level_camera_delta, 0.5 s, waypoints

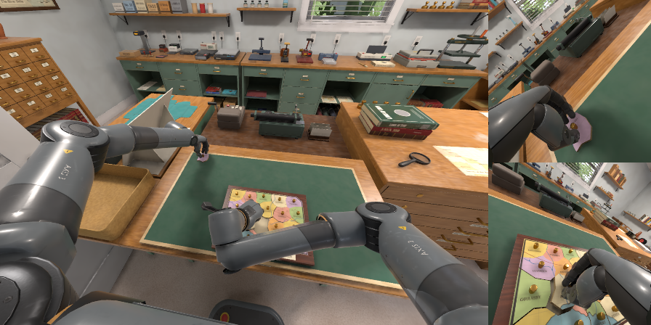R 11 564 277, -3 99 10, 70 -5 71, 1, tips 16 37 123, 24 53 125, 6 57 124, -13 42 57. L -218 575 644, 0 100 -1, -41 -1 -91, 20, tips 17 -28 123, 25 -65 125, 6 -64 124, -13 -40 67. Base. Camera 1441, 0 71 71, 100 0 0

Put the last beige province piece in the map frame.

R494507494495500498499t502510497i500495498m500494498r500499500 L499510501500500500485t500493500i500509500m500508500r500500500 B500500500
